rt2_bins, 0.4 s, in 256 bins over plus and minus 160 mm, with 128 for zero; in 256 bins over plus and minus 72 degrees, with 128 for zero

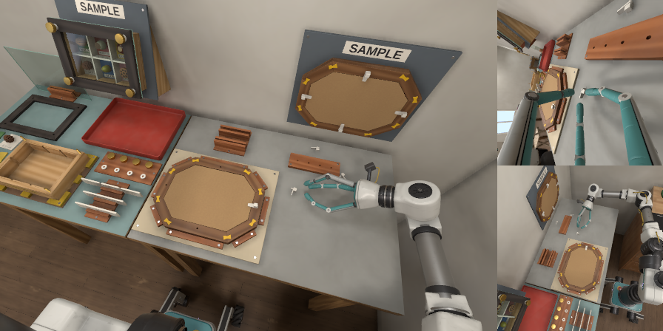R 586 -340 897, 16 85 -50, -23 -46 -85, 27, tips 0 -20 200, 17 10 200, -18 10 199. Base. Camera 186 -238 1583, 53 13 -84, 25 -97 1

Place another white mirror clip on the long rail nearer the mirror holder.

0 128 127 121 130 123 131 216 128 128 128 128 128 128 128 128 128 128 128 128
